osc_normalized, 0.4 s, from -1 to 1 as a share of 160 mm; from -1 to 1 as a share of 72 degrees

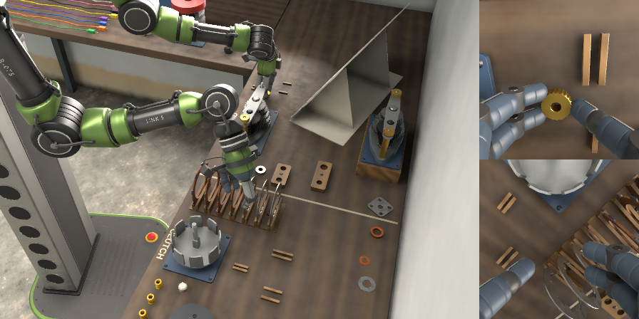R 532 -219 980, 0 0 -100, -58 81 0, 42, tips 0 -30 146, 12 29 146, -12 29 146. L 571 334 844, -1 -3 -100, 35 94 -4, 19, tips 0 18 145, 12 -19 146, -12 -18 146. Base. Camera 609 -948 1863, -7 69 -72, 100 9 -1

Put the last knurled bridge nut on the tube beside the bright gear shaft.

[0.000, 0.000, 0.000, 0.000, 0.000, 0.000, 0.33, 0.000, 0.000, 0.000, 0.000, 0.000, 0.000, 0.000, 0.000, 0.000, -0.004, -0.012, 0.266, 0.007, -0.079, 0.151, 0.93, 0.000, 0.000, 0.000, 0.000, 0.000, 0.000, 0.000, 0.000, 0.000, 0.000, 0.000, 0.000]
